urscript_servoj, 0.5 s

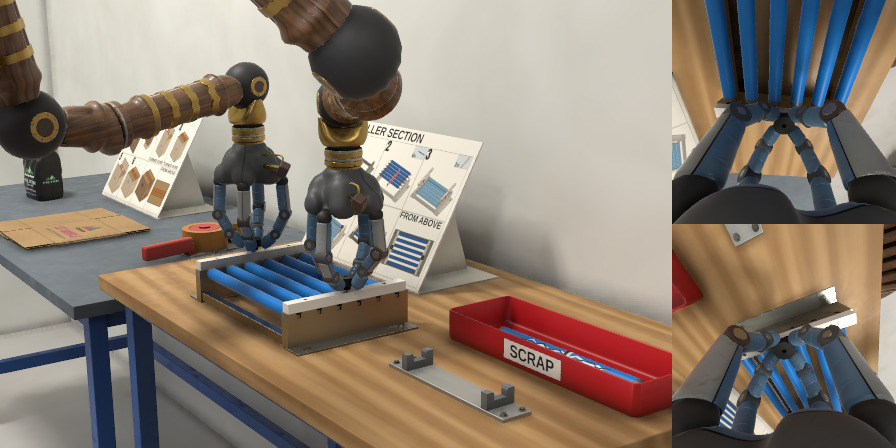R joints 26 47 -98 83 47 -79 -50, 593 1 99, 0 0 -100, -41 91 0, 24, tips 0 -21 178, 22 -1 177, 0 23 178, -22 -1 178. L joints 7 7 2 92 0 -99 41, 592 316 100, 1 0 -100, -64 -77 0, 25, tips 0 23 178, 22 0 178, 0 -21 178, -22 0 178. Torso joints 669. Base. Camera -308 -1431 582, 51 83 -23, 85 -53 -2
servoj([0.4558, 0.8204, -1.7122, 1.4514, 0.8252, -1.3866, -0.8709]) # right
rq_move(223) # right
set_thumb([0.000, -0.021, 0.178]) # right
set_index([0.022, -0.001, 0.177]) # right
set_middle([0.000, 0.023, 0.178]) # right
set_ring([-0.022, -0.001, 0.178]) # right
servoj([0.1185, 0.1254, 0.0326, 1.6110, -0.0032, -1.7261, 0.7203]) # left
rq_move(223) # left
set_thumb([0.000, 0.023, 0.178]) # left
set_index([0.022, 0.000, 0.178]) # left
set_middle([0.000, -0.021, 0.178]) # left
set_ring([-0.022, 0.000, 0.178]) # left
set_torso([0.669])
set_base([0.000, 0.000, 0.0000])

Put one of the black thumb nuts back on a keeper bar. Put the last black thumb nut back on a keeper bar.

servoj([0.4695, 0.6949, -1.5756, 1.4501, 0.6942, -1.4711, -0.3231]) # right
rq_move(242) # right
set_thumb([0.000, -0.011, 0.173]) # right
set_index([0.010, 0.001, 0.171]) # right
set_middle([-0.001, 0.009, 0.171]) # right
set_ring([-0.012, -0.001, 0.172]) # right
servoj([0.1574, 0.1267, -0.0107, 1.6075, 0.0045, -1.7291, 0.0842]) # left
rq_move(242) # left
set_thumb([0.000, 0.015, 0.174]) # left
set_index([0.010, 0.001, 0.172]) # left
set_middle([0.000, -0.008, 0.171]) # left
set_ring([-0.010, 0.000, 0.171]) # left
